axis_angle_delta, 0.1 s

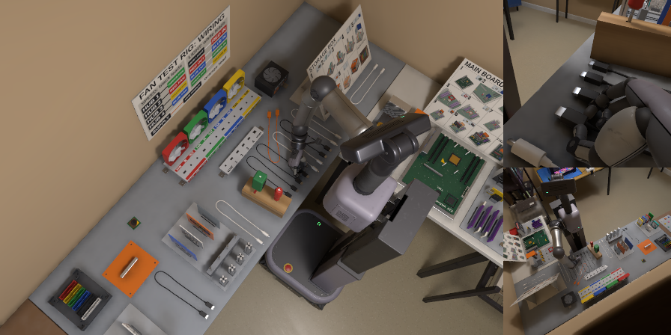R 257 -111 801, -62 4 -78, 7 100 0, 3, tips 15 28 90, 15 52 92, 5 36 58, -8 34 52. Base. Camera 123 560 2443, 18 -32 -93, -80 -60 5

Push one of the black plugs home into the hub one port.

position: 0.0 0.0 -0.1; rotation: -0.17 0.97 0.19 0.1; gripper: 0.0; thumb: 0.5 2.8 -2.4; index: 0.8 -3.0 -2.6; middle: 0.0 0.0 -0.3; ring: 0.0 0.0 -0.1
base: 0.0 0.0 0.0
